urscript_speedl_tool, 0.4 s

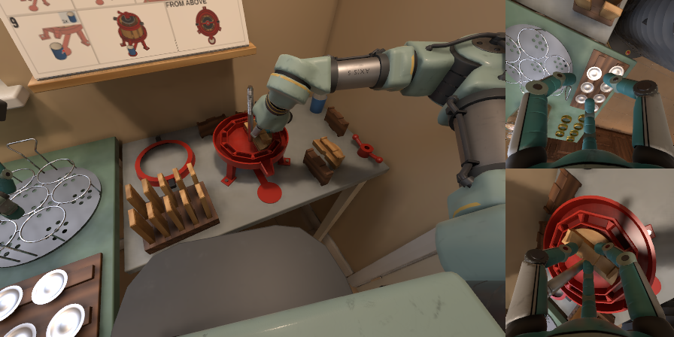R 27 393 466, -19 86 47, 32 50 -80, 28, tips 0 -29 146, 18 7 151, -17 7 150. L -364 255 137, 0 100 0, 97 0 -25, 48, tips 0 32 147, 27 -16 146, -27 -16 147. Base. Head -11 51. Camera 522, 0 78 63, 100 0 0

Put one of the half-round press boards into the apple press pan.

speedl(in_tool([0.000, 0.000, 0.000, 0.00, 0.00, 0.00]), a=5) # right
rq_move(181) # right
set_thumb([0.000, 0.000, 0.000]) # right
set_index([0.066, 0.021, 0.014]) # right
set_middle([-0.059, 0.023, 0.013]) # right
speedl(in_tool([0.000, 0.000, 0.000, 0.00, 0.00, 0.00]), a=5) # left
rq_move(169) # left
set_thumb([0.000, 0.000, 0.000]) # left
set_index([0.000, 0.000, 0.000]) # left
set_middle([0.000, 0.000, 0.000]) # left
set_base([0.000, 0.000, 0.000])
set_head([0.00, 0.00])
